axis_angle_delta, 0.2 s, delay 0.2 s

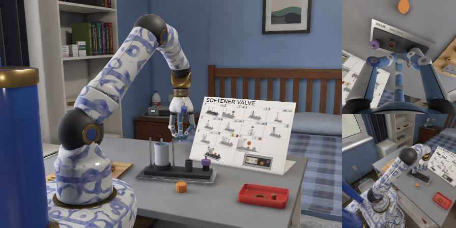R 582 -43 173, -1 0 -100, 0 100 0, 11, tips 0 -11 146, 12 7 146, -13 7 146. Base. Camera -643 -573 510, 89 42 -19, 42 -91 -2

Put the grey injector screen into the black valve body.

position: 1.6 -2.4 -6.0; rotation: -0.62 -0.78 -0.10 0.5; gripper: 0.0; thumb: 0.0 0.8 -0.4; index: -1.1 -0.6 -0.6; middle: 1.0 -0.6 -0.6
